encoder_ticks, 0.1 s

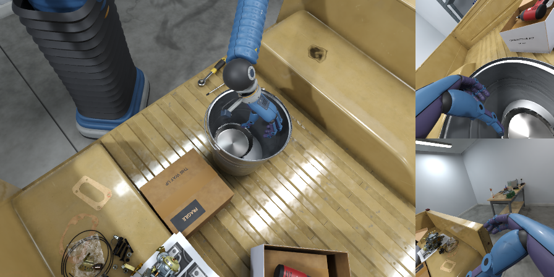R joints 83 44 -47 136 -129 89 -53, 587 -52 535, 40 76 -51, 89 -46 1, 116, tips 15 -27 139, 23 111 142, 6 111 142, -11 111 137. L joints -10 105 1 97 65 -73 91, 604 816 226, 1 -1 -100, -29 -96 0, 65, tips 15 -2 143, 23 -81 143, 6 -82 142, -11 -82 138. Torso joints 340. Camera 1036 641 1016, -43 2 -90, -6 100 6
2991,2547,1514,3598,575,3062,1442,116,15,-27,139,23,111,142,6,111,142,-11,111,137,1934,3241,2059,3157,2786,1217,3088,65,15,-2,143,23,-81,143,6,-82,142,-11,-82,138,340

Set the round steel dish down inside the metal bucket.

2991,2547,1513,3598,575,3062,1442,116,15,-27,139,23,111,142,6,111,142,-11,111,137,1987,3257,2059,3162,2817,1176,3058,84,15,9,141,23,-92,143,6,-92,142,-11,-92,138,340
